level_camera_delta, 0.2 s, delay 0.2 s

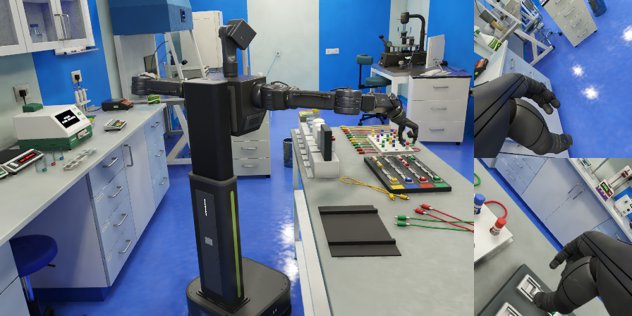R 699 524 1638, 2 100 -5, 100 -1 6, 23, tips 13 15 104, 13 64 105, 6 37 62, -8 34 56, -18 32 50. L -285 479 2262, -1 100 0, 10 0 -99, 36, tips 13 -15 105, 20 -64 105, 6 -64 105, -8 -34 55, -18 -33 50. Base. Camera 614, -2 32 95, 100 6 0

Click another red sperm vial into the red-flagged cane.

R536499586460493498501t500499501i500500501m500500500r500500500l500500500 L500501500500500500500t500500500m500499500r500500500l500500500 B500500500
